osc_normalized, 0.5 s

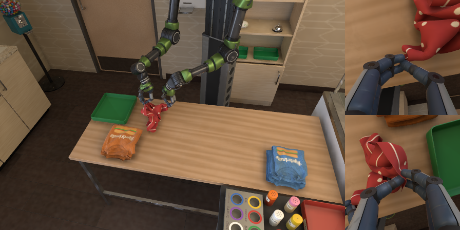R 557 -132 135, 29 -1 -96, 30 -95 11, 0, tips 0 -5 140, 12 5 144, -12 7 144. L 448 -21 98, 9 3 -100, 16 -99 -1, 0, tips 0 5 141, 12 -4 144, -12 -3 143. Base. Camera 1240 780 1190, -49 -48 -73, -65 76 -6

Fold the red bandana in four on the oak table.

[-0.186, -0.016, 0.163, 0.047, -0.062, -0.115, 1.00, 0.000, 0.000, 0.000, 0.000, 0.000, 0.000, 0.000, 0.000, 0.000, -0.012, 0.217, 0.218, -0.010, -0.144, -0.051, 1.00, 0.000, 0.000, 0.000, 0.000, 0.000, 0.000, 0.000, 0.000, 0.000, 0.000, 0.000, 0.000]
